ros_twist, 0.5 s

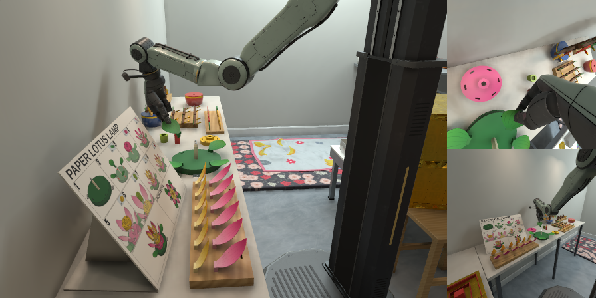R 549 -325 140, -44 44 -78, 17 -81 -55, 0, tips 20 47 149, 22 64 151, 8 53 80, -13 50 71. Base. Camera 572 877 517, -18 -91 -38, -98 20 0

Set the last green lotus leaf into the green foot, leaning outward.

twist: {linear: {x: -0.001, y: 0.001, z: -0.093}, angular: {x: 0.17, y: 0.20, z: -0.08}}
gripper: {position: 0.000}
thumb: {thumb_x: 0.000, thumb_y: 0.000, thumb_z: 0.000}
index: {index_x: 0.000, index_y: 0.000, index_z: 0.000}
middle: {middle_x: 0.000, middle_y: 0.000, middle_z: 0.000}
ring: {ring_x: 0.000, ring_y: 0.000, ring_z: 0.000}
cmd_vel: {linear: {x: 0.000, y: 0.000}, angular: {z: 0.000}}
